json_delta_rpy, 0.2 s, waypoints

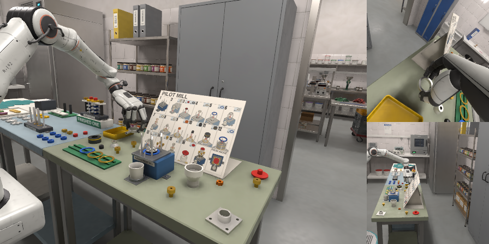R 703 142 74, 5 0 -100, 17 -98 1, 52, tips 22 29 176, 34 101 178, 9 102 177, -15 61 80, -31 60 72. Base. Camera 3 -631 371, 80 55 -25, 57 -82 5

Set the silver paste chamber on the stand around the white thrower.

{"arm": {"position": {"x": -45.6, "y": -14.1, "z": 27.1}, "rotation": {"roll": -0.3, "pitch": 1.1, "yaw": -1.5}, "grip": 0.27, "thumb": {"thumb_x": 1.7, "thumb_y": 22.0, "thumb_z": -4.8}, "index": {"index_x": -1.4, "index_y": -10.8, "index_z": -2.1}, "middle": {"middle_x": -0.3, "middle_y": -10.9, "middle_z": -3.1}, "ring": {"ring_x": -0.4, "ring_y": 0.6, "ring_z": -0.4}, "little": {"little_x": 0.8, "little_y": -0.5, "little_z": 0.4}}, "base": {"forward": 0.0, "left": -0.1, "turn_left": 0.0}}
